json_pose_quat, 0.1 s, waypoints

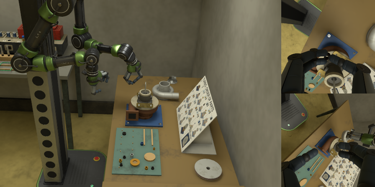R 245 -136 268, 31 56 -77, 40 66 64, 46, tips 0 -32 130, 12 31 131, -12 31 131. L 409 57 181, -6 -3 -100, 88 47 -7, 3, tips 0 11 129, 12 -10 131, -12 -9 131. Base. Camera 424 -1662 1184, 2 85 -53, 100 0 4
{"right": {"position": [0.245, -0.136, 0.268], "rotation": [0.082, 0.248, 0.907, 0.329], "gripper": 0.046, "thumb": [0.000, -0.032, 0.130], "index": [0.012, 0.031, 0.131], "middle": [-0.012, 0.031, 0.131]}, "left": {"position": [0.409, 0.057, 0.181], "rotation": [0.018, -0.512, -0.858, 0.028], "gripper": 0.003, "thumb": [0.000, 0.011, 0.129], "index": [0.012, -0.010, 0.131], "middle": [-0.012, -0.009, 0.131]}, "base": [0.000, 0.000, 0.000]}

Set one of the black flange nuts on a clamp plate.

{"right": {"position": [0.246, -0.136, 0.268], "rotation": [0.079, 0.249, 0.908, 0.326], "gripper": 0.047, "index": [0.012, 0.032, 0.131]}, "left": {"position": [0.437, 0.045, 0.167], "rotation": [0.018, -0.512, -0.858, 0.030], "gripper": 0.002, "index": [0.012, -0.009, 0.130]}}
